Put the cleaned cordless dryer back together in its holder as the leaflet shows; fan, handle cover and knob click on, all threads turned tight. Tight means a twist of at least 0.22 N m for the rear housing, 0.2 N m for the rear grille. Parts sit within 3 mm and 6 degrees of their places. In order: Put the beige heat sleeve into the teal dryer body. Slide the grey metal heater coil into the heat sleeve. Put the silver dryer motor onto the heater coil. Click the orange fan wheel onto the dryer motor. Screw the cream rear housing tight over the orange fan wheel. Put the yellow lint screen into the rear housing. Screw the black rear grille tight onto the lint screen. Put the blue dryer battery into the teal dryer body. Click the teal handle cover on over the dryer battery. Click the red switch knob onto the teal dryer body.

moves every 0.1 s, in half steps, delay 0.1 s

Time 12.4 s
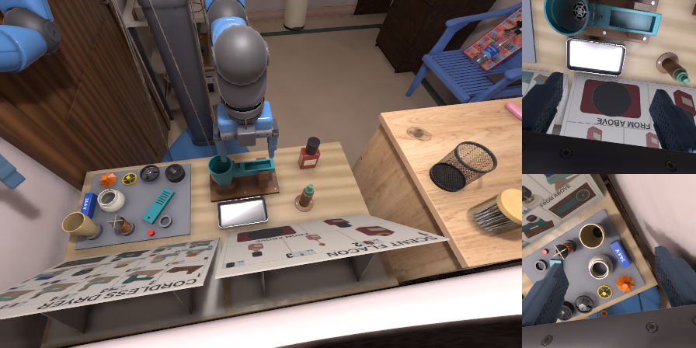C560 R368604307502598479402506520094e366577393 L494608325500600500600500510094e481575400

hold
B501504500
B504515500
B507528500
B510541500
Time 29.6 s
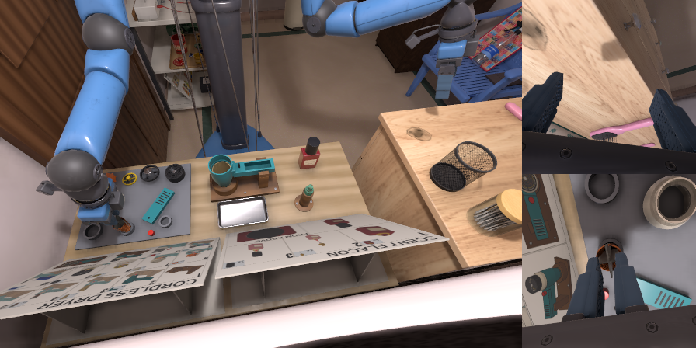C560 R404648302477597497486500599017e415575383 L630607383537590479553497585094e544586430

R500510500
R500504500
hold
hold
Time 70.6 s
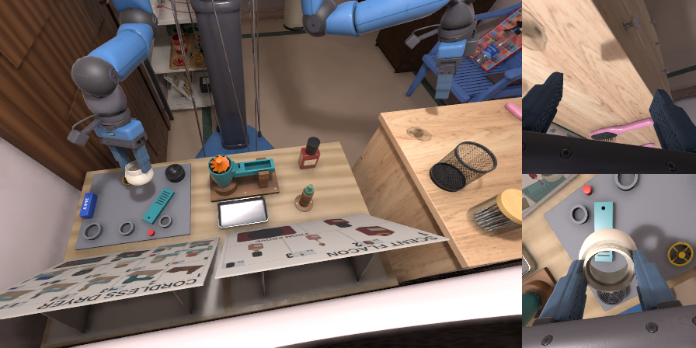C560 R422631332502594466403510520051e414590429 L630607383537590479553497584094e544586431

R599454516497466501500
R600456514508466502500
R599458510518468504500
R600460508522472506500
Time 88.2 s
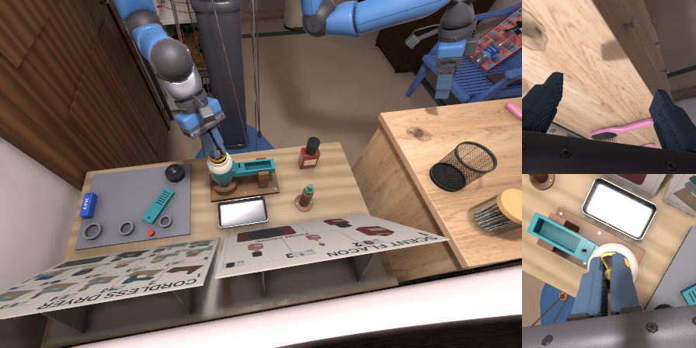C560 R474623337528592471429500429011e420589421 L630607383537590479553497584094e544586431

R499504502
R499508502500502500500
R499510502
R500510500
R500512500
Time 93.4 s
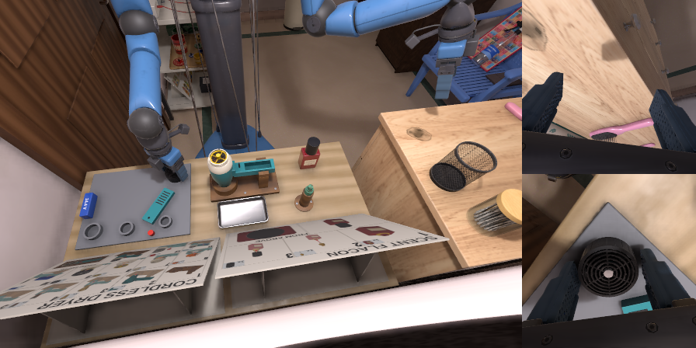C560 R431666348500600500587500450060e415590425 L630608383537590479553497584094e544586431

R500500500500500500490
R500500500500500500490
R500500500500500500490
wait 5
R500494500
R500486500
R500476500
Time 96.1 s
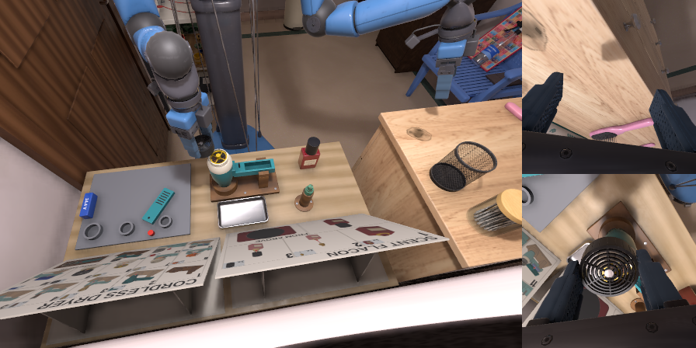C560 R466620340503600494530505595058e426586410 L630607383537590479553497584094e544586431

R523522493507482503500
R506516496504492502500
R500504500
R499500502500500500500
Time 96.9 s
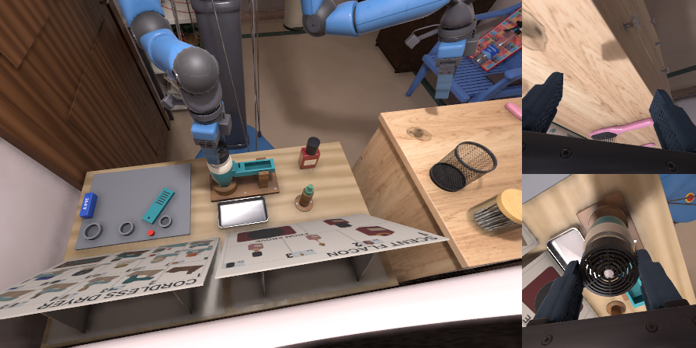C560 R473623338500600500513500599058e432584404 L630607383537590479553497584094e544586431

R499510502
R499508502
R500508500
R500508500
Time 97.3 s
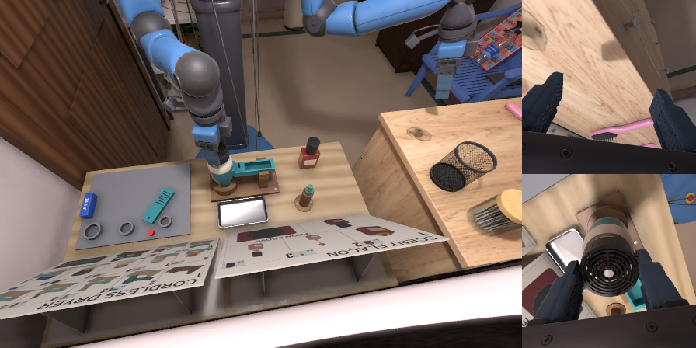C560 R473625339500600500513500599058e431584404 L630608383537590479553497584094e544586431

R500508500
R500508500
R500506500
R500504500
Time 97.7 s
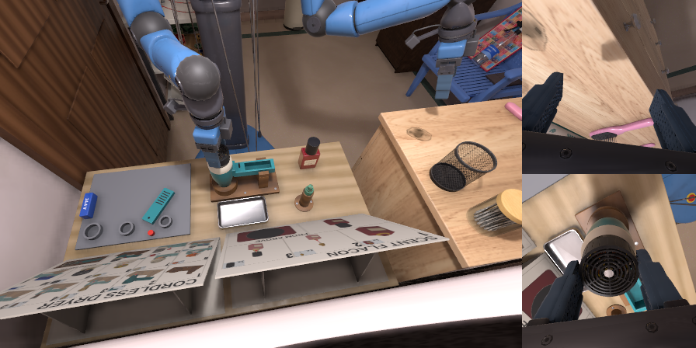C560 R473627338500600500513500599058e431584405 L630608383537590479553497584094e544586431

hold
R499502502
hold
hold
R500502500500530500500
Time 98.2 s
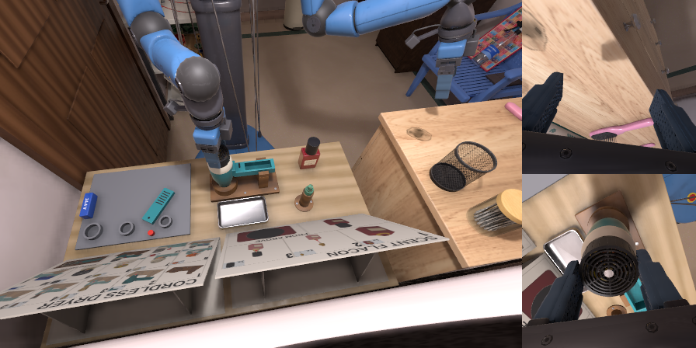C560 R473627338500600500513500599058e431584405 L630608383537590479553497584094e544586431

R500502500500564500500
R499502502500586500500
R499502502500600500500
R500502500500606500500
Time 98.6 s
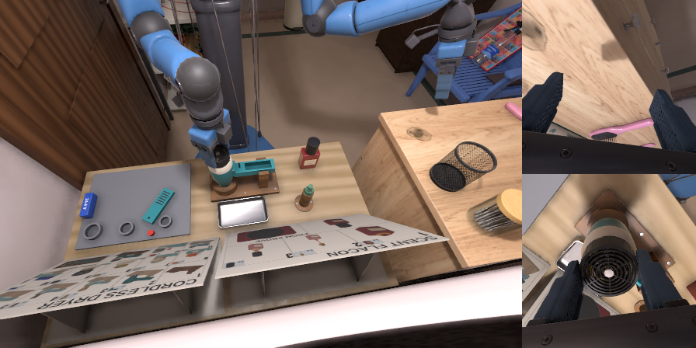C560 R473627338500600500552500585058e431584405 L630608383537590479553497584094e544586431

R500502500500608500500
R500502500500606500500
R500502500500606500500
R498502499500606500500
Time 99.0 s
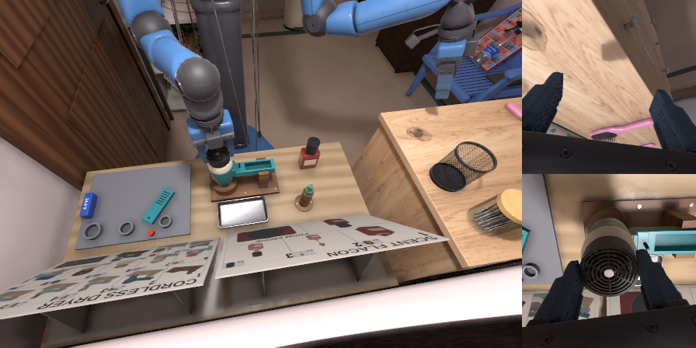C560 R473628338500600500598500520058e431584405 L630608383537590479553497584094e544586431

R498502499500608500500
R497502501500608500500
R497502501500606500500
R500502500500606500500
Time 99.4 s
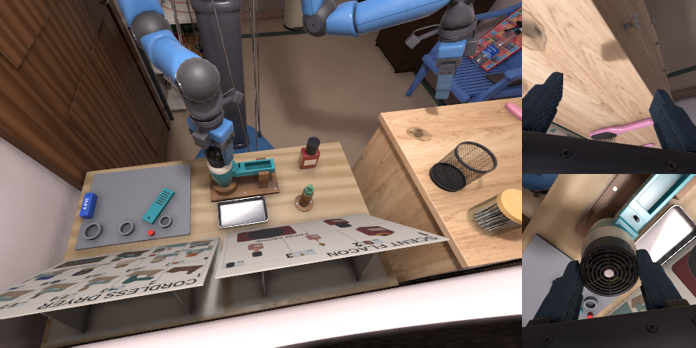C560 R473628338500600500581500442058e431584405 L630608383537590479553497584094e544586431

R500502500502604501500
R500502500502588501500
R497502501500568500500
R497500501500554500500
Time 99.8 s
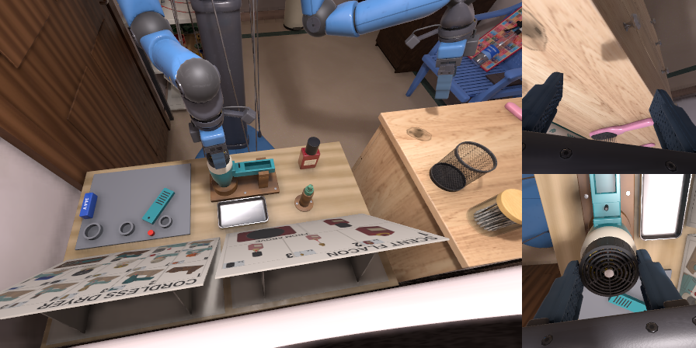C560 R473628338500600500520500402058e431584405 L630608383537590479553497584094e544586431

R499500502500542500500
R500500500500538500500
R500500500500536500500
R500500500502530501500
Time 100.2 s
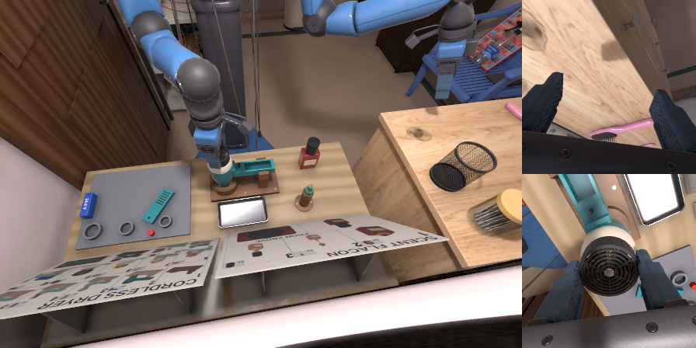C560 R473628338500600499485499401058e431584405 L630608383537590479553497584094e544586431

R500500500500526500500
R498500499500520500500
R498500499
hold
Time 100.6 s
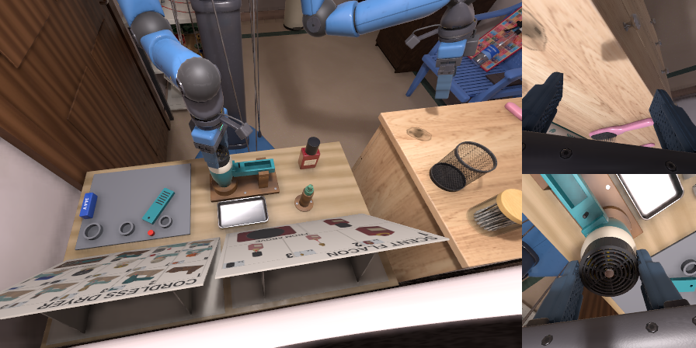C560 R473628339500600499472499404058e431584405 L630608383537590479553497584094e544586431

hold
R499500497500508500510
hold
hold
R500500500500506500500
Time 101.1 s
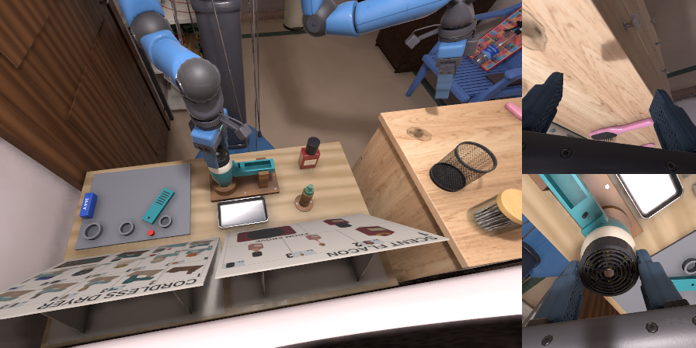C560 R473628339500600500471500404059e431584405 L630607383537590479553497584094e544586431

R500500500
hold
hold
hold
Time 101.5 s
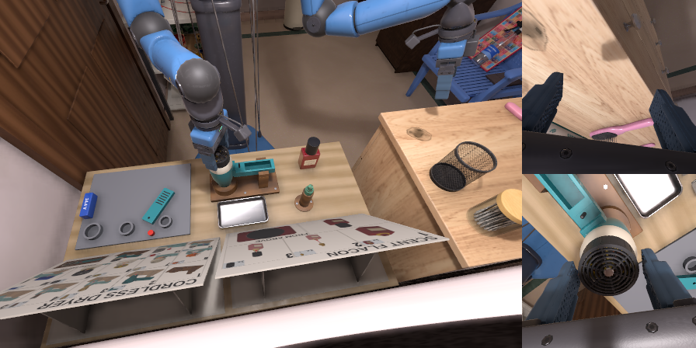C560 R473628338500600500469500405068e431584405 L630608383537590479553497584094e544586431

R500482500
R496466500500500500469
R473466496497504501500
R445474489493510501500
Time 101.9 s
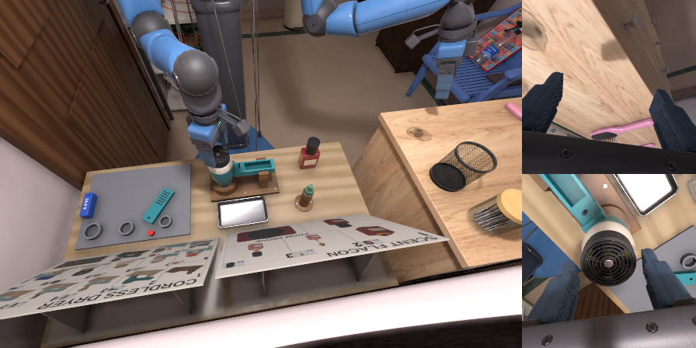C560 R472623338500600499468499405068e431584405 L630608383537590479553497584094e544586431

R419488484487516498500
R405502481482518496500
R405512481478520494500
R411516482477522491500
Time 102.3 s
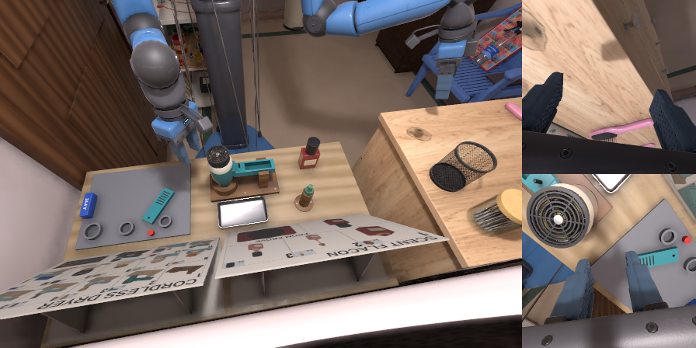C560 R454622334501599488457490410037e424587410 L630608383537591479553497584094e544586431

R417516483477524487500
R424516484478524485500
R427518485483526485500
R427520485485528484500
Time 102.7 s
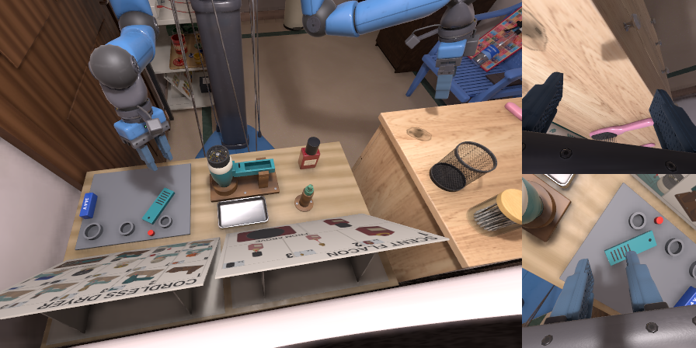C560 R436625331508596472440482422037e416589422 L630608383537590479553497584094e544586431

R425522484490530484500
R424522484493530486500
R424522484497532488500
R422524483502532487500
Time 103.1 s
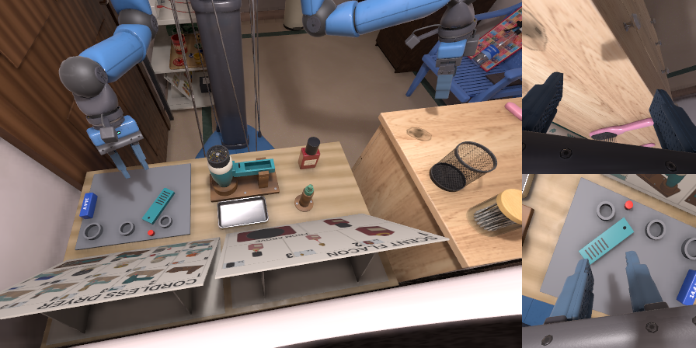C560 R419630327512592463422486440037e414590427 L630607383537590479553497584094e544586431

R417528483505532489500
R415530484506534492500
R411534482505532494500
R409538481505530494500
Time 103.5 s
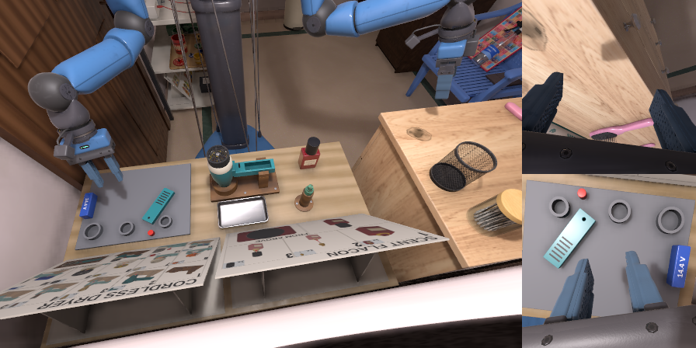C560 R400637323510593464408495461037e412589423 L630608383537591479553497584094e544586431

R407540480504526495500
R411544482504522497500
R419548484504520500500
R430550484504516502500
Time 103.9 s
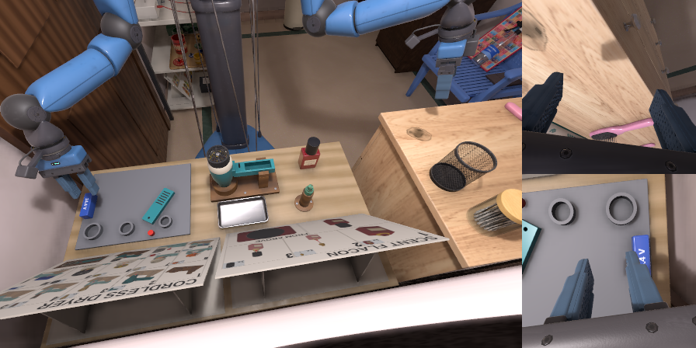C560 R380647319507593465402500479037e407588415 L630607383537590479553497584094e544586431

R453544491502510501500
R478532496500506500500
R492516498
hold
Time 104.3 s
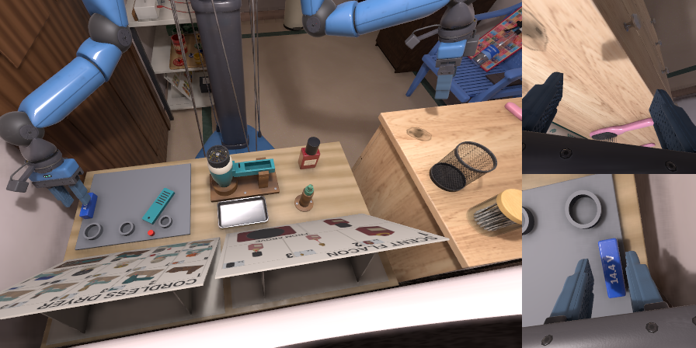C560 R371655317505594466401501487037e402586408 L630607383537590479553497584094e544586431

hold
R500512500
R500524500
R500526500
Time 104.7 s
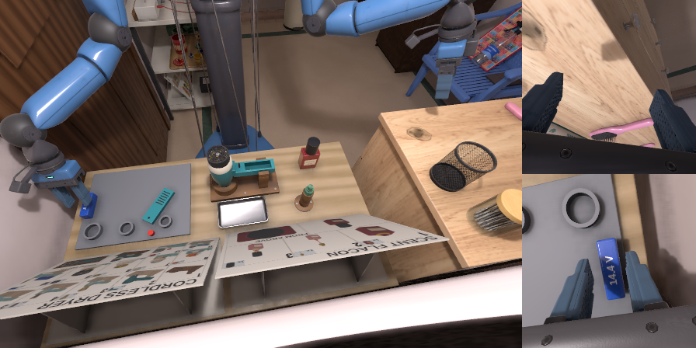C560 R371657317505594466401500486037e402586408 L630608383537590479553497584094e544586431

R500524500
R500518500
R500510500
R500504500
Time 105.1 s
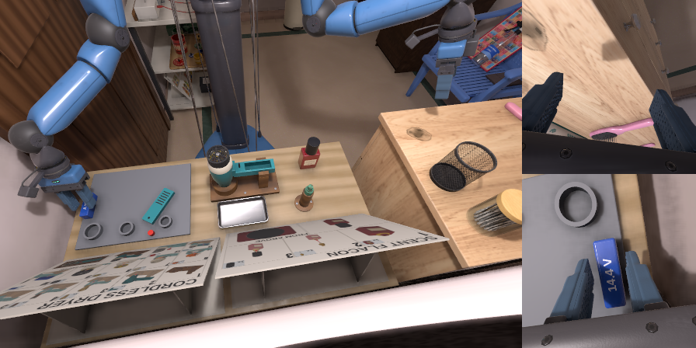C560 R371662317505594466401500486037e402585407 L630607383537590479553497584094e544586431

hold
hold
R500500500500500500463
hold
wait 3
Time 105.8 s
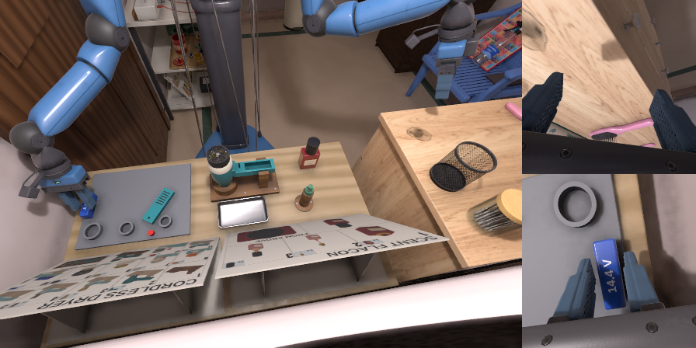C560 R371663317505594466401500486026e402585406 L630608383537590479553497584094e544586431

hold
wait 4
R499490502
R502476501500498500500
R517460497500486500500
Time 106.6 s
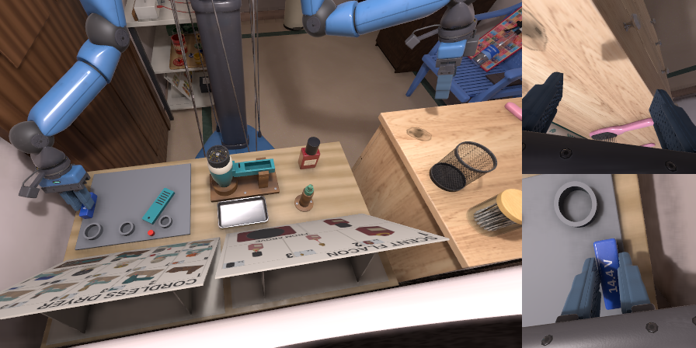C560 R371662317505594466401500486023e402585407 L630608383537590479553497584094e544586431

R535448492502472501500
R561442487502458501500
R585442485501446498500
R600448486502436496500
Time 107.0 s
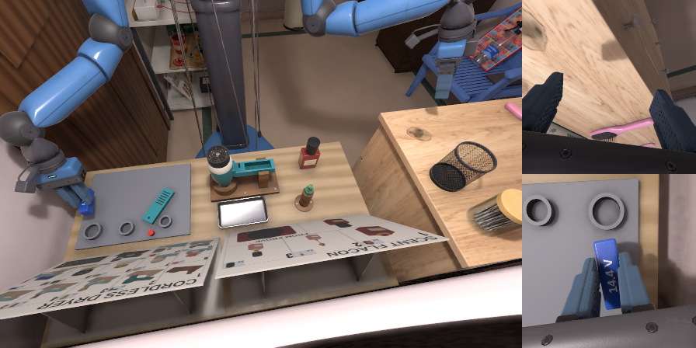C560 R379651316511594468406499467023e404586407 L630607383537590479553497584094e544586431

R604454485504428497500
R604458487504418497500
R604462490504408497500
R598464494502402496500
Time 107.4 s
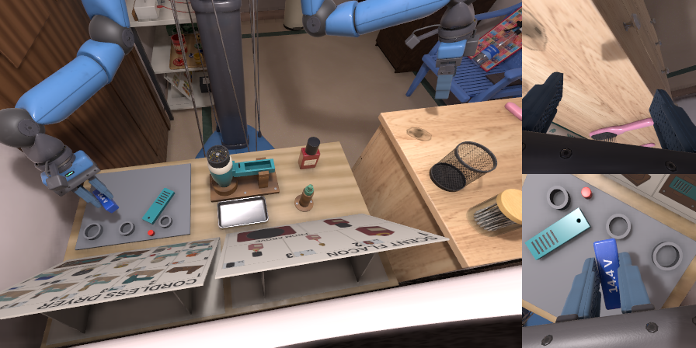C560 R401641313526594481437502423023e406584402 L630608383537590479553497584094e544586431

R592468497503402495500
R584472500503402495500
R580474500502402496500
R574474502502402496500
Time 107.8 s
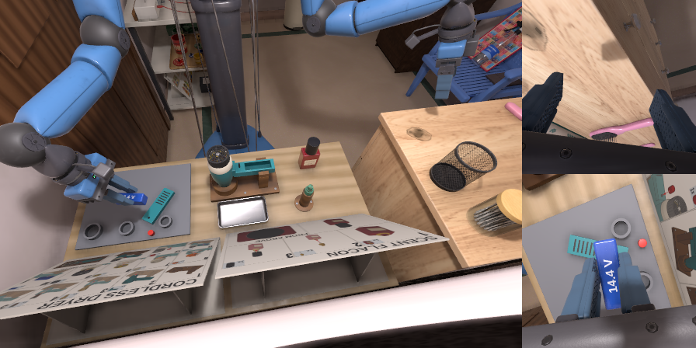C560 R422634312534594506507504400023e410578388 L630607383537590479553497584094e544586431

R571476505502402496500
R568478506502402496500
R568478506502402496500
R568478506501402494500
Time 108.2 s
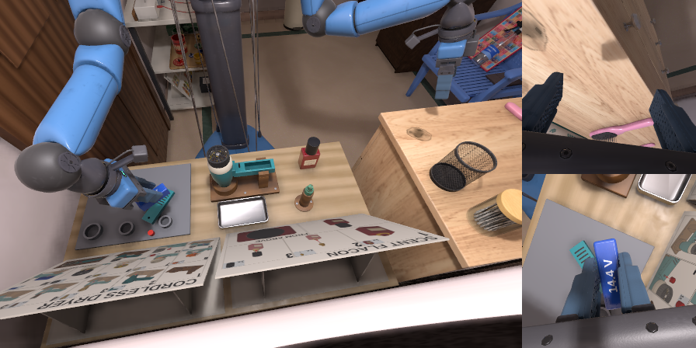C560 R438629313522593530574504432023e418569375 L630608383537590479553497584094e544586431

R566480505501404494500
R568482506500404496500
R571482509499402497500
R574482511499402497500
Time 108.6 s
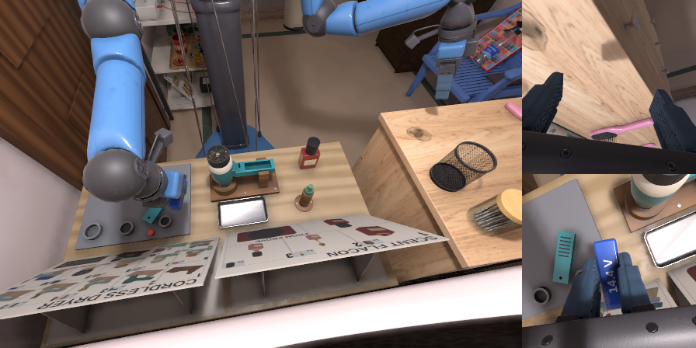C560 R453625314499592539600501501023e432560367 L630608383537590479553497584094e544586431

R580484514500404496500
R588488520498404495500
R591494528497406496500
R590504538497414496500
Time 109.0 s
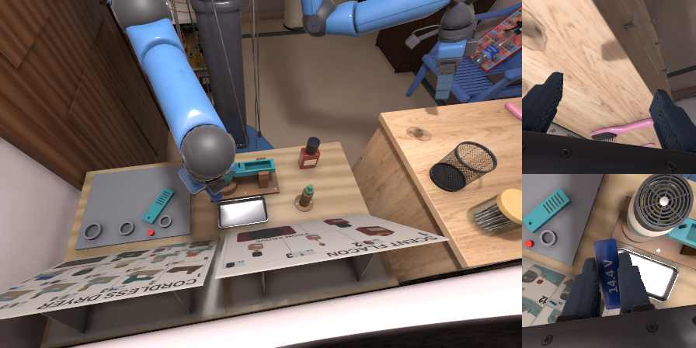C560 R471622317475593528572499569023e448556370 L630608383537591479553497584094e544586431

R588512548499422497500
R575524560499430497500
R562536569499440497500
R541544568499452497500
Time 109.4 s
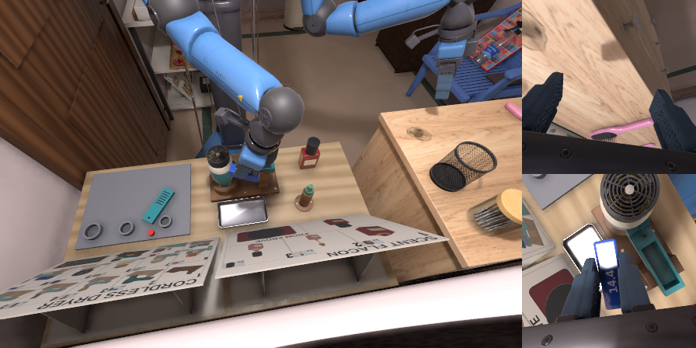C560 R489624326466593510525499597023e458561383 L630608383537591479553497584094e544586431

R524544560498462499500
R510534545500474500500
R501520525501486498500
R499510511501494498500
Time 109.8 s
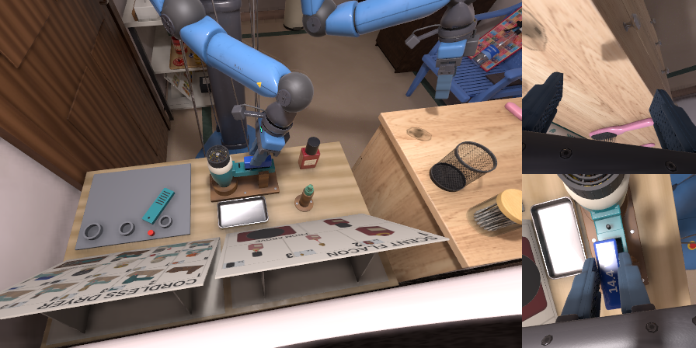C560 R497634340465594496490500599023e457570395 L630608383537591479553497584094e544586431

hold
hold
hold
R500498500
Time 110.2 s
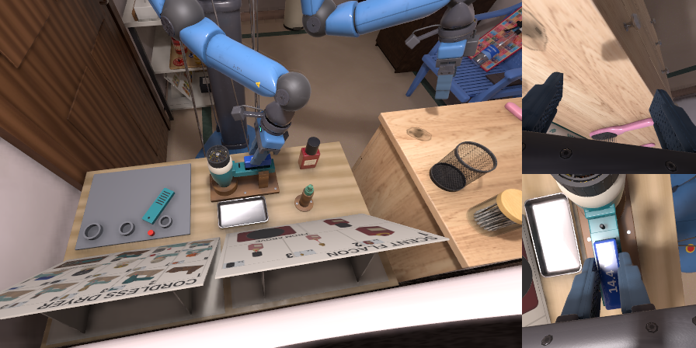C560 R497636342466594495485500599023e456571396 L630608383537590479553497584094e544586431

R501502498
R503506499500502500500
R503508499
R500510500
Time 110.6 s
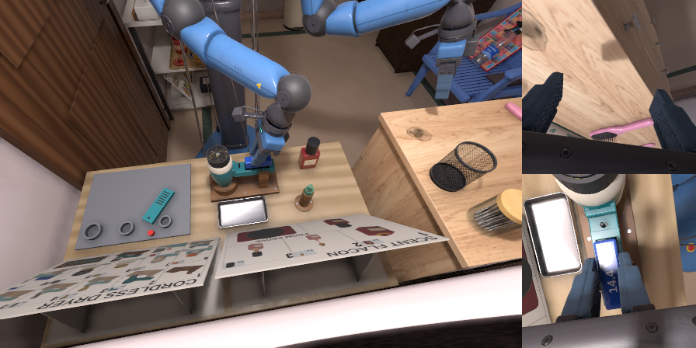C560 R497637342466594496486500599023e457570396 L630608383537590479553497584094e544586431

R500510500
R500508500
R500508500498500499500
R500508500
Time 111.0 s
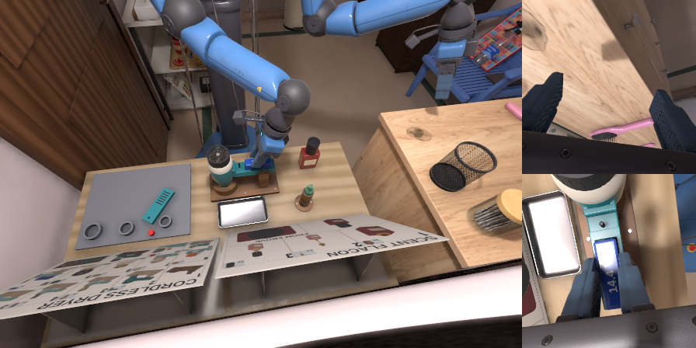C560 R497639341466594496486500599023e457570395 L630608383537590479553497584094e544586431

R499508502
R500508500
R500510500
R500508500
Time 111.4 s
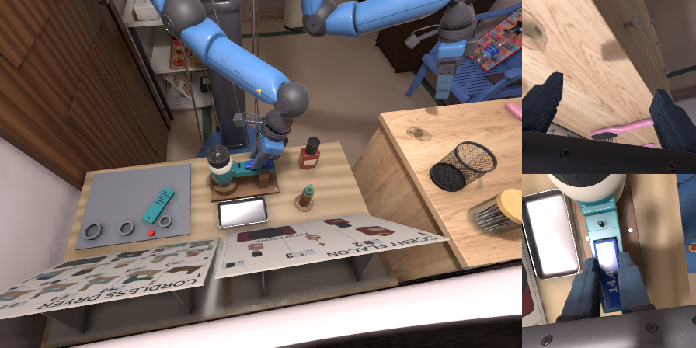C560 R497641342466594495486500599023e457570395 L630608383537591479553497584094e544586431

R500504500
R500502500500500500510
R500500500500500500509
hold
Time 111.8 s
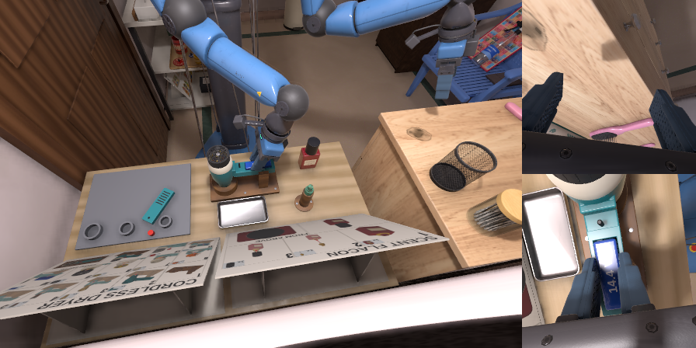C560 R497642342466594495486500599023e458569395 L630608383537590479553497584094e544586431

hold
hold
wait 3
R500490500
R499476502500500500516
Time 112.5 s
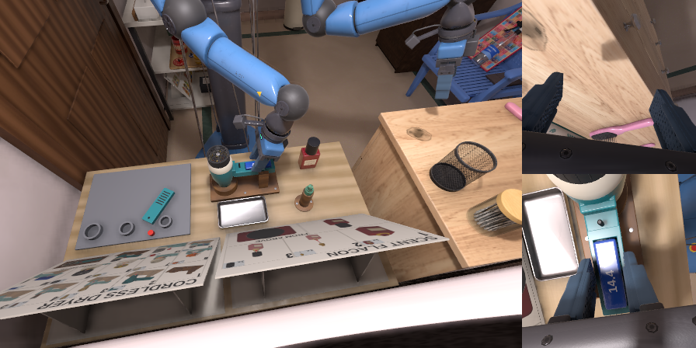C560 R497642342466594495486500599032e458569395 L630608383537590479553497584094e544586431

R497458501500496500500
R492444498499492497500
R478434494496488489500
R463424489494484484500
